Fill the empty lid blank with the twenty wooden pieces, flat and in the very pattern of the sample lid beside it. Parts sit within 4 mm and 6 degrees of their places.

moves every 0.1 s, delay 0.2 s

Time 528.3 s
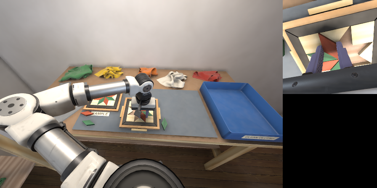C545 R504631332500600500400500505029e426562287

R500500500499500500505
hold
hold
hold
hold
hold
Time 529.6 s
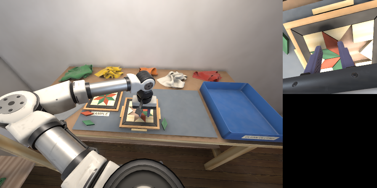C545 R507626331500600499400500509034e427560289

R549498486500522500500e528500538
R548502485500522500500e532504539
R540505487500521500500
R527507492500515500500
R516508495500510499500
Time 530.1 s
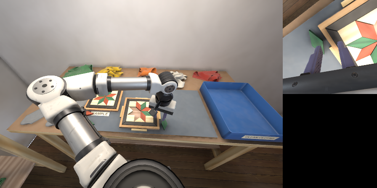C545 R529625324500600499410500544034e441560306

R507505498
hold
hold
R501506500500500500500
R502512500
R501514500
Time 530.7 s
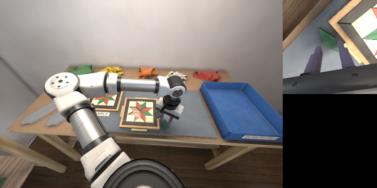C545 R533628323500600500415500552034e444562309

R500511500
R500507500
R500504500
R500502500
hold
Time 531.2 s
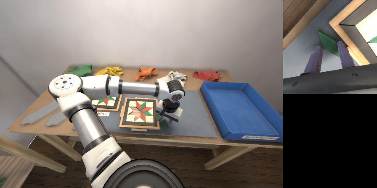C545 R534634323500600499415500552034e445564310

hold
R500500500500500500492
hold
hold
hold
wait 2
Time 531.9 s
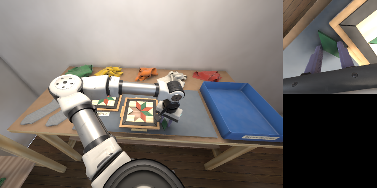C545 R534634323500600500415500552029e445564310

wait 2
R500490500
R498480500500501500500
R489478503500503500500
R478483507500505500500
R465490511500508500500
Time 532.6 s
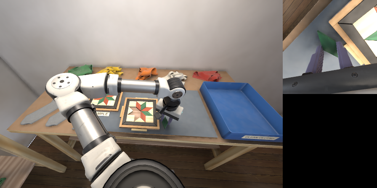C545 R531627324500600500416500555029e443561308

R455496513500510500500
R449500515500510500500
R448501515500510501500e471513463
R454503513500509501500e477512468
R463505511500508501500
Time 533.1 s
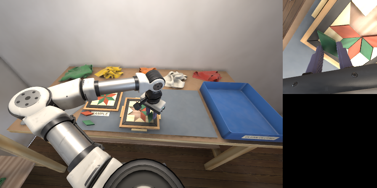C545 R509625330501600499426501567029e428565291

R474507508500506501500
R485507504500504500500
R494505502
hold
hold
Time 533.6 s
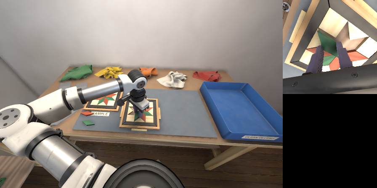C545 R497628334501600499432501574029e422569283

hold
R500501499500501500500
R501503499
R501504500
R501505500
R500504499
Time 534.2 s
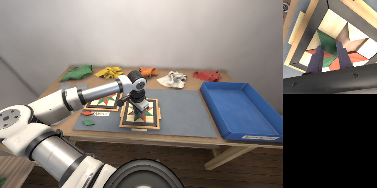C545 R497629334500600499433501574029e422569283

R500503498
hold
R500501499500501501510
R500501500500501501505
R501500500500500500500
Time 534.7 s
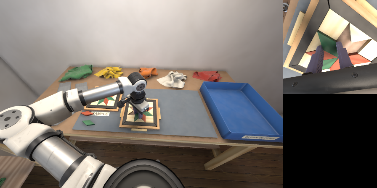C545 R497631333500600499433501575029e422569283

R500500500
R500500500
hold
hold
R497492500
R492485499500501500504
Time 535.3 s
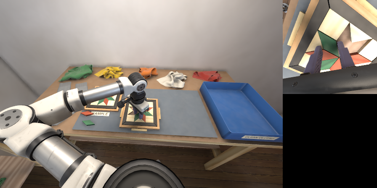C545 R497631333500600499433501575034e422569283

R484485497500504500500
R475491496500508500500
R461496495500511500500
R450498494500513500500
R442500492500513501500
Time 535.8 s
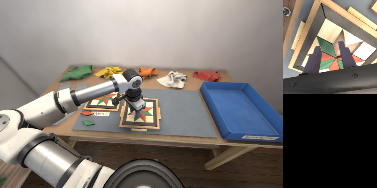C545 R489625332500600499440501580038e418568273

R440500492500514501500e489513453
R438500492500514501500e492512454
R438500492500514500500
R439500492500514500500
R442501492500514501500
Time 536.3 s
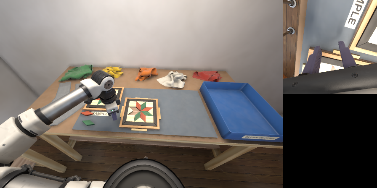C545 R459625328500600500461500592038e412574248

R449503493500513501500
R459505495500512501500
R473507497500509501500
R484507498499505501500
R493505499
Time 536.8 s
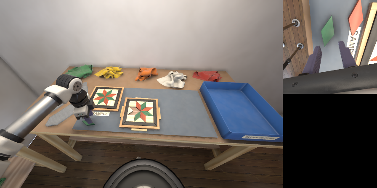C545 R432626324500600500483500599038e412576236

R498502500500501500500
hold
hold
R501505500
R502510499500501500500
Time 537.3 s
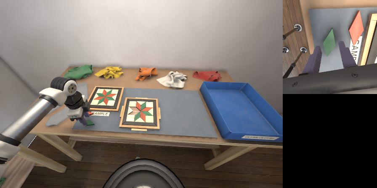C545 R430628324500600500486500599038e412577236

R502512499
R500511500
R500507500
R500504500
hold
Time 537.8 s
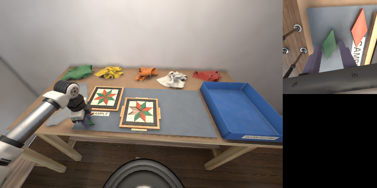C545 R430633324500600499487501599038e412579236

hold
R500500500500500500488
hold
hold
hold
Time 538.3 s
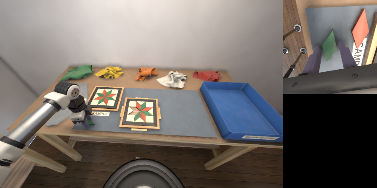C545 R430633324500600499487501599029e412580235

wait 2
R500490500
R501480501
R510477504500501500500
R522483507500503500500
R536491513500504500500e499496523
